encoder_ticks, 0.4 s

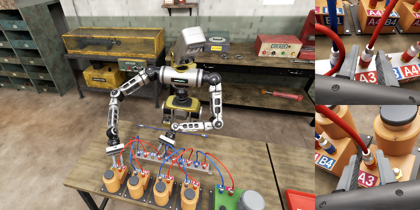R joints 60 48 -79 68 -64 18 -46, 644 -253 910, 70 48 -53, 56 -83 0, 29. L joints 28 15 -70 97 -27 -57 69, 484 -45 877, 87 -28 -41, -31 -95 0, 29. Torso joints 468. Base. Camera 1146 199 1838, -74 -27 -62, -29 95 -6
2727,2592,1147,2822,1316,2254,1525,29,2364,2216,1248,3152,1736,1403,2834,29,468,0,0,2048

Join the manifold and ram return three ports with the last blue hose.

2844,2736,1013,3017,1195,2356,1692,29,2297,2293,1217,3379,1740,1268,2775,29,468,0,0,2048
